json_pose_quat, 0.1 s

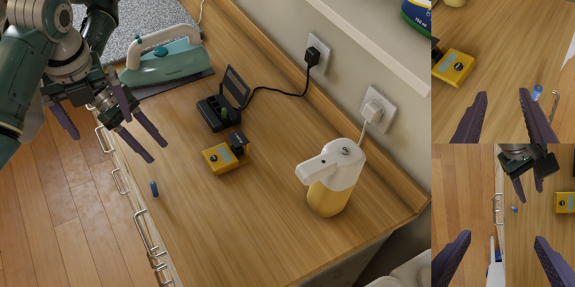R 288 43 283, 1 12 -99, 78 62 9, 80. L 314 147 91, 68 -16 -72, -23 -97 0, 40. Camera 614 -315 774, -20 59 -78, 95 30 -2
{"right": {"position": [0.288, 0.043, 0.283], "rotation": [0.021, -0.431, -0.900, -0.059], "gripper": 0.080}, "left": {"position": [0.314, 0.147, 0.091], "rotation": [0.042, 0.921, -0.109, 0.372], "gripper": 0.040}}

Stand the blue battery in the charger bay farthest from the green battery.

{"left": {"position": [0.301, 0.108, 0.087], "rotation": [0.064, 0.915, -0.156, 0.366]}}
